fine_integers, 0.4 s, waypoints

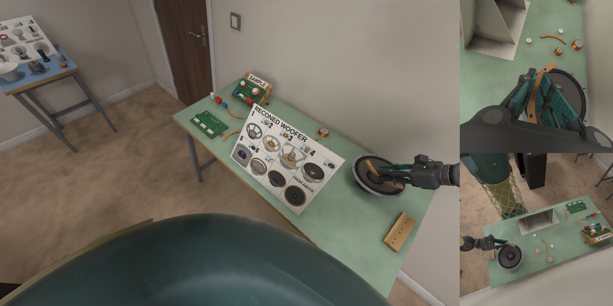R 737 -256 188, 21 61 -77, 95 -32 0, 13. Base. Camera 113 39 807, 51 32 -80, 53 -85 0
73698,-25600,18782,-21324,-15353,-7792,1287,0,0,0

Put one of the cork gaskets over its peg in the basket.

72330,-27460,15209,-19909,-16679,-7221,702,-1,1,-2
